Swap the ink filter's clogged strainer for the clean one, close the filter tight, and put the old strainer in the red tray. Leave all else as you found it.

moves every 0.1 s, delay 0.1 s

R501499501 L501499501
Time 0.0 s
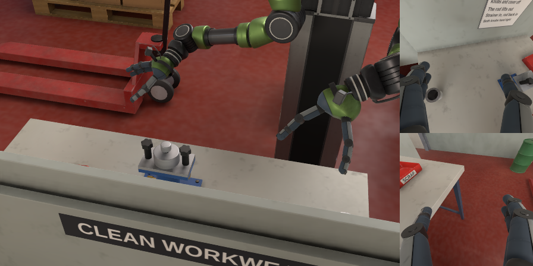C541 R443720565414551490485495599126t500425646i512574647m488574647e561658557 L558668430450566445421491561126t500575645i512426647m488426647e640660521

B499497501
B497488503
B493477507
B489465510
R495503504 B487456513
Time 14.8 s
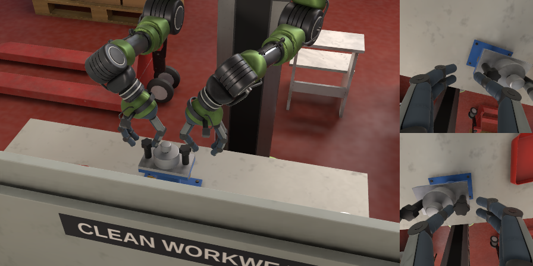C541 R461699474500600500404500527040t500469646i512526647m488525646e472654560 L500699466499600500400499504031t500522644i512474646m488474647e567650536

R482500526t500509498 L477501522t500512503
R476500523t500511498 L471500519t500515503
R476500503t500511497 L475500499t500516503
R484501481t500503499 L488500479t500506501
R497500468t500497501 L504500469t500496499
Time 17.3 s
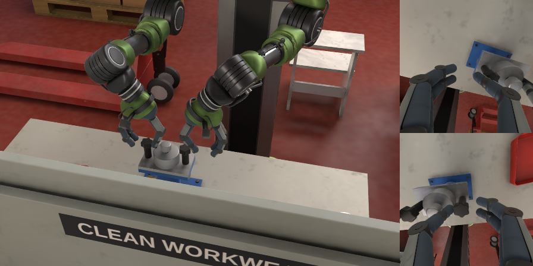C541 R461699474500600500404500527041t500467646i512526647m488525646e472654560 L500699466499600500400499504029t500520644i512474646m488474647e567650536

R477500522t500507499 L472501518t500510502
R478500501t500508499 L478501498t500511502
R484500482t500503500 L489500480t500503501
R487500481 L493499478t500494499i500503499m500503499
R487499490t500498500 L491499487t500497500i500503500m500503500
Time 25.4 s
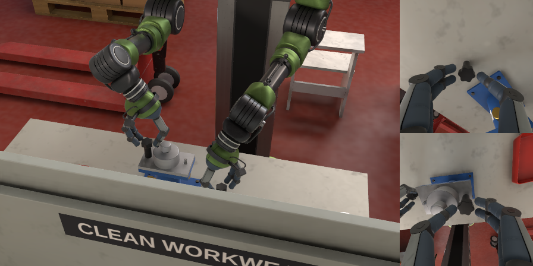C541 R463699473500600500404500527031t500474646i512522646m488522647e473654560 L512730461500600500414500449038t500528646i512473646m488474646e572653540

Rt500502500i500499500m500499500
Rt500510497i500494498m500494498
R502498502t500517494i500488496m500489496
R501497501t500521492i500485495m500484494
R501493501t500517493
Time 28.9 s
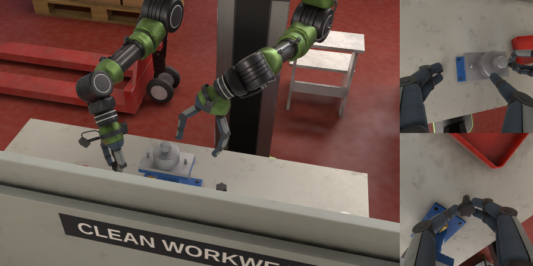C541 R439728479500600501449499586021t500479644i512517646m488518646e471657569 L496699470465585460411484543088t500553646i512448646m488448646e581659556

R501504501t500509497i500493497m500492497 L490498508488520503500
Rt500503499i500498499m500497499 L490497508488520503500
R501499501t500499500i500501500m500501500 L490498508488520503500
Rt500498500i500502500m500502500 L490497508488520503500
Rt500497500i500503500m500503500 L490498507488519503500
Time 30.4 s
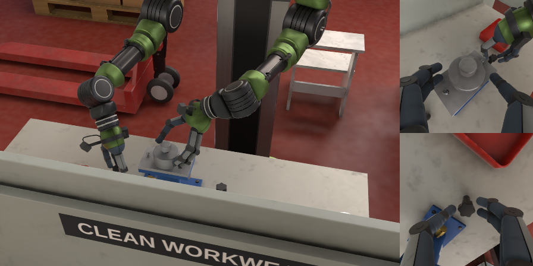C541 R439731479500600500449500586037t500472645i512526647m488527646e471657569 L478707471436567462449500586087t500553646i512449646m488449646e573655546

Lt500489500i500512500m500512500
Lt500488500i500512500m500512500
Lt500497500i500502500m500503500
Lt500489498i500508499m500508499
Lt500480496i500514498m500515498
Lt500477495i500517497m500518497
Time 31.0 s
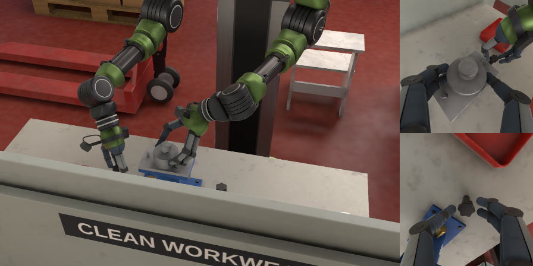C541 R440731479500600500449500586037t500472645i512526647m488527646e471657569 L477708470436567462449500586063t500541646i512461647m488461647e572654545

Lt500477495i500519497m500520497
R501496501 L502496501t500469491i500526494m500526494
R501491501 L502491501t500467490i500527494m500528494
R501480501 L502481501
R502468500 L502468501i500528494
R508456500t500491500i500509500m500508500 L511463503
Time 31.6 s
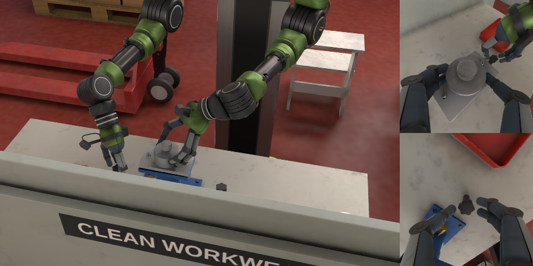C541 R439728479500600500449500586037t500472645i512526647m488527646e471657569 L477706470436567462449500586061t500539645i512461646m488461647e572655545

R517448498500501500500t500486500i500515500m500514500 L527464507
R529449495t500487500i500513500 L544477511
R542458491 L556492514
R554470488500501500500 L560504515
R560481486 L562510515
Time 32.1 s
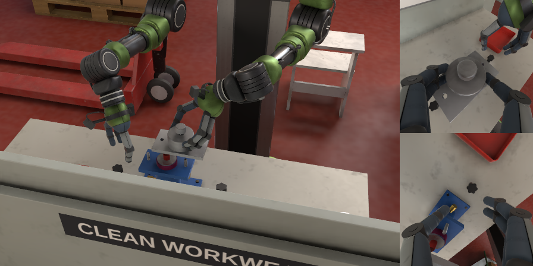C541 R447709477500600500449500586064t500459646i512540647m488539646e474658571 L489694473436567462449500586061t500539645i512461646m488461647e580658553

R559488487500501499500 L561512515
R554491488500501499500 L561513515
R543493491 L559517515
R531495493 L556523514
R518497497 L548533513
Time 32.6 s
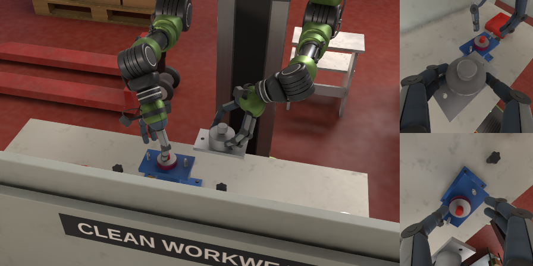C541 R471703471500600500451500587065t500458646i512541647m488540646e480658570 L516700479436567462449500586061t500539645i512461646m488461647e590661566

R509499499 L538544510500500500500
L525550507
L513549504
L505541502
L502529502
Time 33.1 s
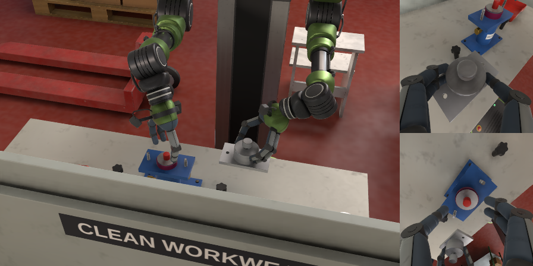C541 R476702469500600500451500587065t500458646i512541647m488540646e480658569 L531718482436566462449500586061t500539645i512461646m488461647e592661570

L501517502
hold
hold
hold
hold
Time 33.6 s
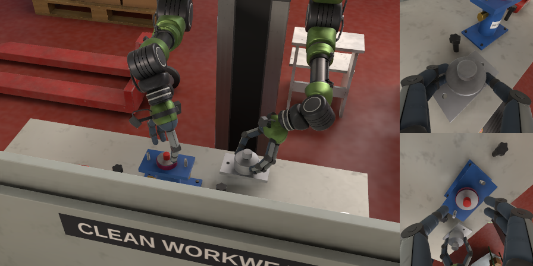C541 R476702469500600500451500587065t500458646i512541647m488540646e480658569 L531727482436567462449500586061t500539645i512461646m488461647e592661569

R500499501
hold
L499499500
hold
R500499501
L500498501
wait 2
R500503502 L500503501t500470492i500526494
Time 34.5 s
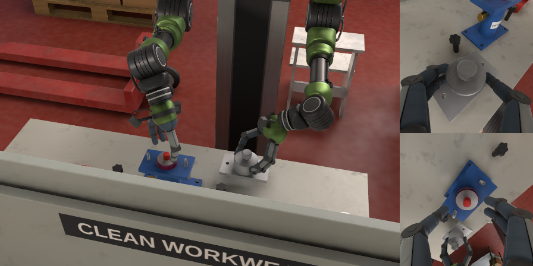C541 R476702469500600500451500587065t500458646i512541647m488540646e480658569 L531727482436567462449500586061t500539645i512461646m488461647e592661568

R500509502 L500508502499501499500t500473494i500524495m500525495
R500518502 L500514502t500475494i500522495m500523495
R500524502 L500518502498500499500t500477495i500521496m500522496
R500522502 L500517501t500478495i500520496m500521496
R500516501499501501500t500504500i500496500m500496500 L500514502t500478496i500519497m500520496
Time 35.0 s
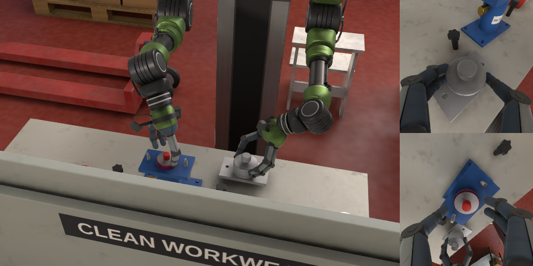C541 R476707470500600500451500587065t500458646i512541647m488540646e481658570 L531731482436567462450501586061t500539645i512461646m488461647e592661567

R500509501t500512500i500488500m500488500 L501508501t500479496
Rt500512500i500488500 Lt500484498i500514498m500515498
R501501501500500500500t500503499i500497499m500498500 Lt500494500i500505500m500505500
Rt500507498i500496499m500495499 Lt500501500i500499500m500499500
Rt500515496i500490498m500489498 Lt500502500i500498500m500498500
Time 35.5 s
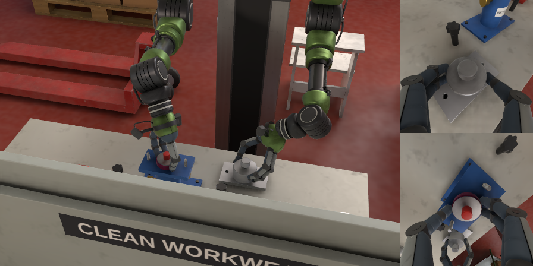C541 R476712470500600500452500587050t500466646i512532647m488533646e481658571 L531735482437567461449502586062t500540645i512461647m488461647e591661565

Rt500519495i500487497m500486497 Lt500503500i500497500m500497500
Ri500487497m500486497 Lt500503500i500496500m500496500
Rt500519495i500485497m500483497 Lt500512500i500489500m500489500
Lt500510500
Ri500485497
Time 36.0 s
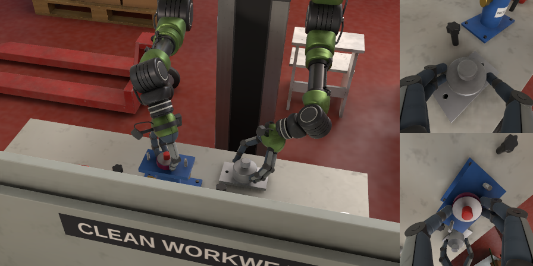C541 R476712470500600500451500587047t500468644i512532646m488532646e481658570 L531735482437567461449502586074t500546645i512455647m488455647e591661565

hold
R500496501 L500496502m500499500
R500491501 L500490502
R500481501 L501479501
R500469501 L503467499501499499500
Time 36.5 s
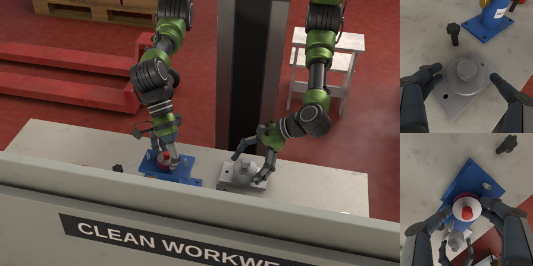C541 R476712470500600500451500587047t500468644i512531646m488532647e481658570 L531734482437567461449502586088t500553645i512448647m488448647e591661566

R501456501 L507459494503495499500t500491500i500508500m500508500
R501445501 L513457486506490499500t500497500i500502500m500501500
R500439501 L518464479509485499500t500491500i500507500m500506500
R498436501 L522474475511482498500i500505500m500505500
R488443501 L523484473512480498500m500504500
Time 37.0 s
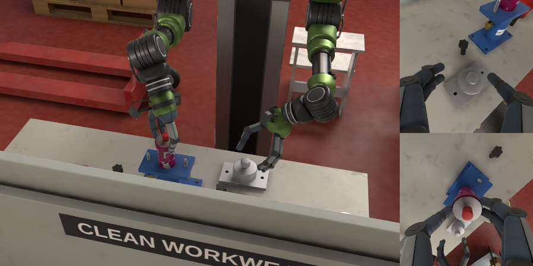C541 R476693470500600500451500587047t500468644i512531646m488532647e480658568 L535719478442570459441498581079t500548645i512453647m488452647e592661570

R472454501 L524491472512480497500i500504500m500505500
R456473502 L524494472512480497500t500494500i500504500
R446492502 L524495472512480497500t500486498i500510499m500510499
R441508503 L523495473512480497500t500497500i500502500m500502500
R440515503 L523494472512480497500t500505500i500498500
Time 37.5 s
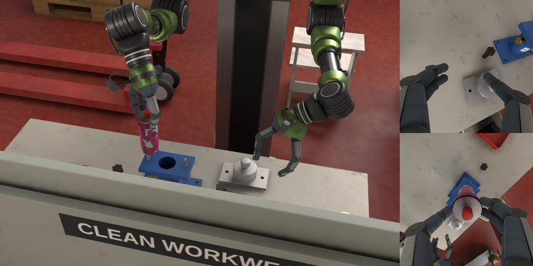C541 R463676470500600500451500587047t500468644i512531646m488532647e476655562 L545714465458580458420488558060t500538645i512461647m488460647e592661564

R440517503 L524494472512480497500t500508501
R440517502 L525495472511480497500m500498500
R440517502 L525495472511480497500i500499500
R440517502 L525495472512480497500
R441517502 L524494472512480498500
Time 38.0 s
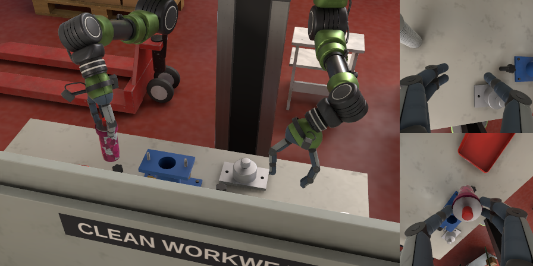C541 R436684471500600500451500587047t500468644i512531646m488532647e467653560 L556713452474589463406484529066t500542645i512459647m488459647e592659554

R440517502 L524495472512480497500
R441517502 L524495472512480497500
R442518502 L525495471512480497500
R450522502 L525495471511480497500
R462527502 L525495471511480497500
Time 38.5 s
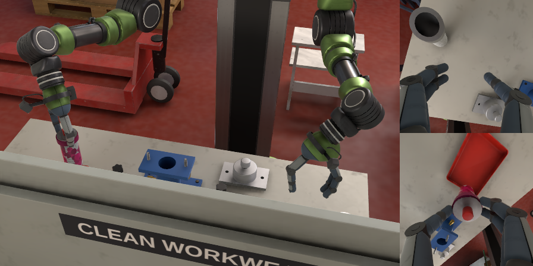C541 R410693472500600500451500587047t500468644i512531646m488532647e454648555 L566711439487596475401486496066t500542645i512459647m488459647e592655541

R477528502 L525494472511480497500
R489523502 L526494472512480497500
R497514501 L524495474511482498500
L522496476510484498500
L518496481508487498500
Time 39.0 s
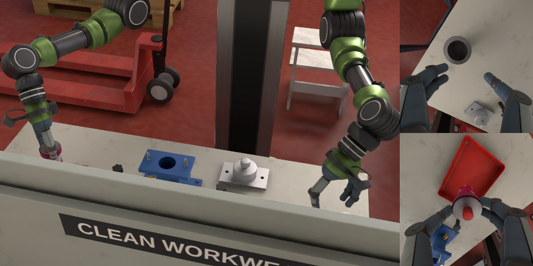C541 R399704472500600500451500587047t500468644i512531646m488532647e448644552 L577709427497599490406494465066t500542645i512459647m488459647e594648525

Rt500518496m500483495 L516496484507488498500
L511497489505491499500
R501498502 L507498494
hold
hold
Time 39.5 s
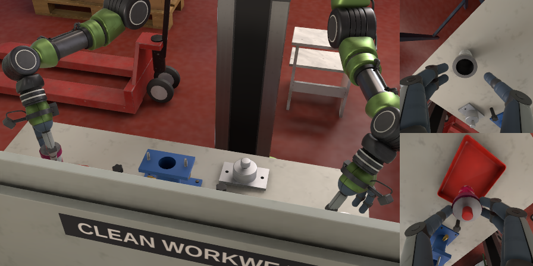C541 R399705472500600500451500587047t500467645i512531646m488532646e448644553 L583708420499600500413500450066t500542645i512459647m488459647e595641515

hold
hold
L500499501
hold
R502497501
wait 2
R501498501
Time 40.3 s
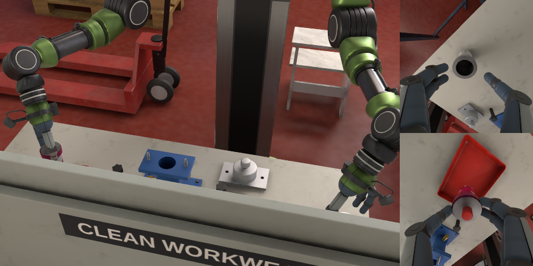C541 R399705472500600500451500587047t500467645i512531646m488532646e448644553 L583708419500600500413500450066t500542645i512459647m488459647e595641514

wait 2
R502503501 L502502502
R502510501500500501500t500517496i500487497m500485496 L503507502500500499500
R503518501 L503514503
R502523501t500517497i500488497 L503518502
R502521501t500516497 L502517502499500500500
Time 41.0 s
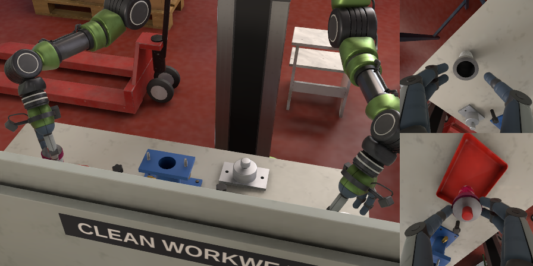C541 R400708472499600500451499587047t500467645i512531646m488532646e449644553 L583711420500600500413501450066t500542645i512459647m488459647e595640514

R501517501 L501512501t500496500i500504500m500504500
L501507501t500488500i500512500m500512500
R501503501t500512498i500491499m500489498 Lt500488500i500512500m500512500
Rt500504499i500497499m500496499 Lt500497500i500502500m500502500
Rt500499500i500501500m500501500 Lt500494498i500504499m500503499
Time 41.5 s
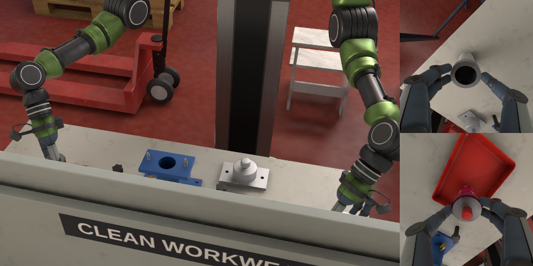C541 R400715472499600500451499587047t500467645i512531646m488532646e448644552 L584716420500600500413500450050t500534646i512467647m488467647e595640513

R501498501t500498500i500502500m500502500 Lt500487497i500508498m500508498
Rt500497500i500503500m500503500 Lt500485496i500512498m500511498
Rt500496500i500504500m500504500 L500499501i500512498m500511498
Rt500493500i500507500m500507500 Lt500484496i500515497m500514497
Rt500495500
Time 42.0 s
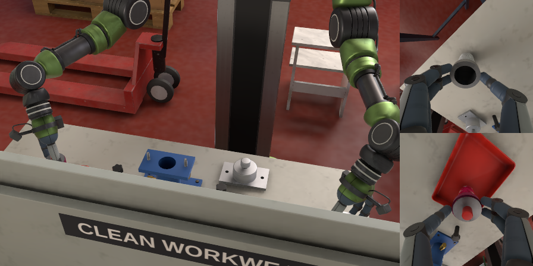C541 R400715472499600500451499587055t500463645i512534646m488535646e448644552 L584716420500600500413500450048t500532645i512467646m488467646e595640513

Ri500505500
hold
hold
L501499502
hold
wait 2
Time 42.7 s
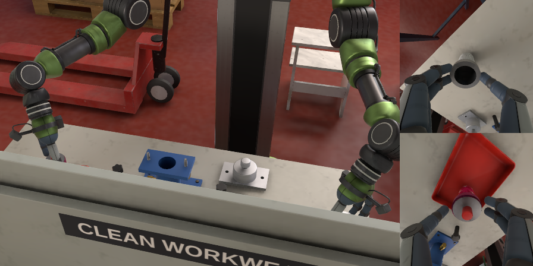C541 R400715472499600500451499587065t500458645i512541646m488541646e448644552 L584716420500600500413500450048t500532645i512467646m488468646e595640514

R501494501 L501493502
R501487501t500504500i500496500m500496500 L500486502
R501476501t500512500i500488500m500488500 L495474504
R502468501t500512500i500488500m500488500 L488465507
R502470501500500499500t500512500i500488500m500488500 L473464514
R502477501t500512500i500488500m500488500 L459468520
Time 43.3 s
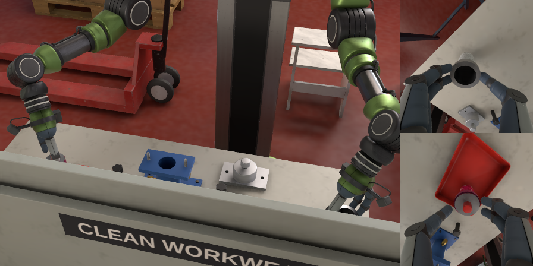C541 R400708472499600500451499587048t500467645i512532647m488532646e449644553 L582709421500600500413500450048t500532645i512467646m488468646e595642516

R501487501t500512500i500488500m500489500 L447476525
R501493501500500499500t500502500i500498500m500499500 L442479526
Rt500507498i500494499m500495499 L441482527
Rt500501500i500499500m500499500 L441482527500499500500
R501499501t500507498i500494499m500494499 L442483527
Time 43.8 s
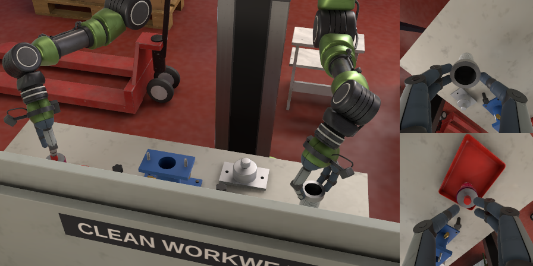C541 R400703472500600500451500587025t500479645i512521646m488522646e449644553 L560698431501600499413500450048t500532645i512467646m488468646e587648526

R501499501t500500501i500498500m500498500 L443482527
Rt500502500i500498500m500498500 L443482526
Rt500507498i500494498m500494498 L442483526
Rt500501500i500499500m500499500 L442483526
Rt500505498i500495499m500496499 L442483527
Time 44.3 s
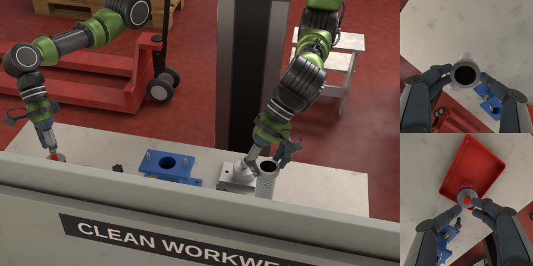C541 R400703472500600500451500587014t500485644i512516646m488517646e449644553 L535691442501600499414501449048t500532645i512467646m488468646e578651532

Rt500495502i500503502m500502502 L443482527500499501500
Ri500503501 L443482527
L443482527
Rm500501500 L442482527
L442482527
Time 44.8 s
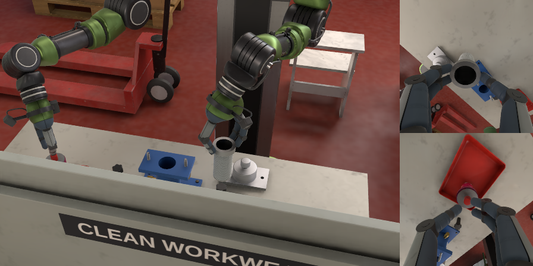C541 R400703472500600500451500587017t500483645i512516646m488517647e449644553 L509684454501600499414500448048t500532645i512467646m488468646e569650535

L442482527
L443484527
L445489526
L456504521
L470520515
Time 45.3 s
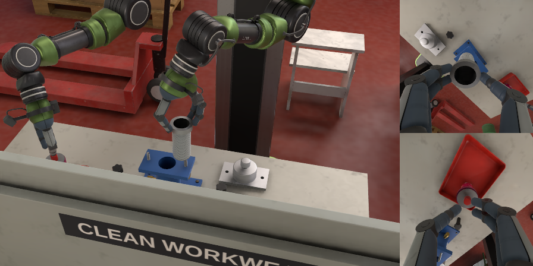C541 R400703472500600500451500587018t500482645i512517646m488517646e449644553 L484677466501600499414500448048t500532645i512467646m488468646e557645536

L486526508
L496521504
L501512502
hold
hold
